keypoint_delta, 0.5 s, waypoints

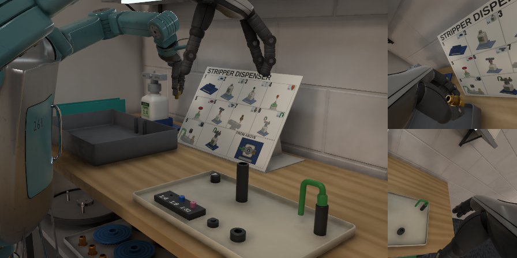R 46 47 597, 0 100 0, 100 0 10, 96, tips 15 -12 123, 21 106 124, 4 106 125. L -53 173 1248, 0 100 -1, -16 -1 -99, 19, tips 15 -29 124, 24 -62 125, 7 -63 125. Base. Camera 381, 0 23 97, 100 -1 0

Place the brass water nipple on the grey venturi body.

R500500500 L462462657515500520483499488t501489497i499506498m500506498 B500500500
